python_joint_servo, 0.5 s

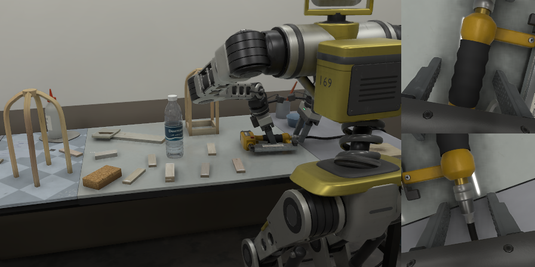R joints 79 47 -111 98 80 -44 -25, 453 -171 29, 16 28 -95, 97 -20 10, 50. L joints 63 9 -87 67 -102 59 132, 476 -66 21, 2 -39 -92, -97 22 -11, 70. Torso joints 306. Base. Camera -802 590 539, 91 -27 -33, -29 -96 -2
right.servo_j([1.383, 0.824, -1.941, 1.717, 1.389, -0.766, -0.438])
right.gripper.move(0.050)
left.servo_j([1.104, 0.153, -1.519, 1.170, -1.782, 1.031, 2.297])
left.gripper.move(0.070)
torso.move(0.306)
base.move(0.000, 0.000, 0.000)

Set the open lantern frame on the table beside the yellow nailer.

right.servo_j([1.453, 0.903, -1.912, 1.806, 1.435, -0.848, -0.447])
right.gripper.move(0.070)
left.servo_j([1.139, 0.212, -1.504, 1.268, -1.773, 1.071, 2.345])
left.gripper.move(0.110)
